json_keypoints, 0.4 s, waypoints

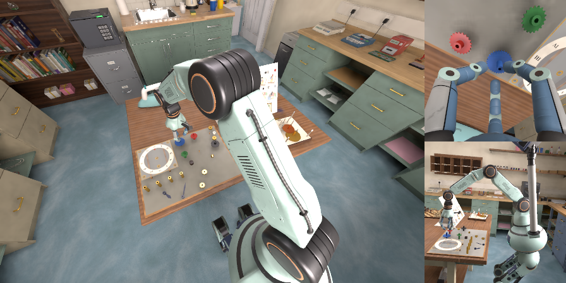R 527 150 88, 0 -1 -100, -2 100 -1, 29, tips 0 -22 147, 20 11 146, -19 11 146. Base. Head -24 55. Camera 41 181 679, 52 -23 -82, -41 -91 0
{"arm": {"points": [527.0, 151.9, 207.8, 527.2, 125.7, 88.1, 526.3, 174.4, 87.4], "thumb": [0.0, -22.3, 146.7], "index": [19.6, 11.1, 146.3], "middle": [-19.3, 11.2, 146.5]}, "base": [0.0, 0.0, 0.000], "head": [-0.420, 0.960]}

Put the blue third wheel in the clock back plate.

{"arm": {"points": [533.6, 163.6, 199.8, 532.7, 138.6, 79.9, 532.2, 187.1, 79.6], "thumb": [0.0, -21.9, 146.6], "index": [19.6, 11.3, 146.2], "middle": [-18.8, 10.7, 146.5]}, "base": [-0.5, 0.5, 0.000], "head": [-0.418, 0.958]}
